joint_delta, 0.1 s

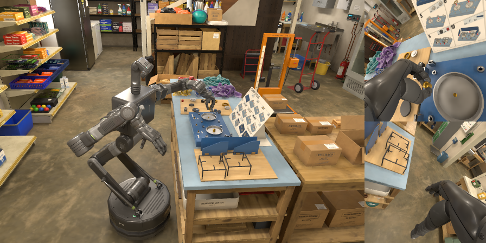R joints 122 85 -77 111 -84 91 -162, 391 -402 242, 0 0 -100, 99 17 0, 96, tips 15 -12 123, 21 106 124, 4 106 125, -13 107 122, -28 104 102. L joints 78 75 -55 124 57 -116 95, 405 415 109, 0 0 -100, -49 -87 0, 9, tips 15 -35 123, 23 -59 125, 6 -59 124, -10 -43 56, -22 -42 51. Torso joints 235. Base. Camera 919 -1264 962, -35 80 -49, 91 42 3

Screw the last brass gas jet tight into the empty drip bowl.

R499500500500500499500500 L634457344496529500569491t500487495i499507498m500506497r500500499l500500500 B500500500
